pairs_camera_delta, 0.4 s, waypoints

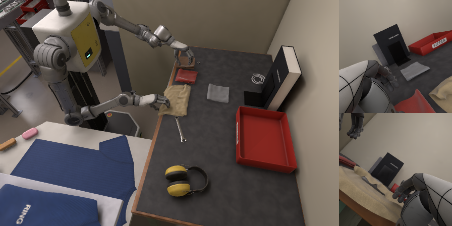R -36 -41 1176, 70 46 54, 71 -41 -57, 62, tips 12 12 134, 25 90 135, 7 90 135, -11 91 131. L 97 -323 1262, 24 80 55, -92 0 40, 50, tips 13 -18 134, 25 -83 135, 6 -83 135, -11 -85 131. Base. Camera 1820, -1 -62 -78

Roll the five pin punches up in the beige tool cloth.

R: position x=+6 y=-12 z=+12 rotation rx=+0.0 ry=-1.8 rz=+2.8 grip=+5 thumb thumb_x=+0 thumb_y=-3 thumb_z=+0 index index_x=+0 index_y=+3 index_z=+0 middle middle_x=+0 middle_y=+3 middle_z=+0 ring ring_x=+0 ring_y=+2 ring_z=+0 | L: position x=+0 y=+0 z=+0 thumb thumb_x=+0 thumb_y=+0 thumb_z=+0 index index_x=+0 index_y=+1 index_z=+0 middle middle_x=+0 middle_y=+0 middle_z=+0 ring ring_x=+0 ring_y=+0 ring_z=+0 | base forward=+0 left=+0 turn_left=+0.0
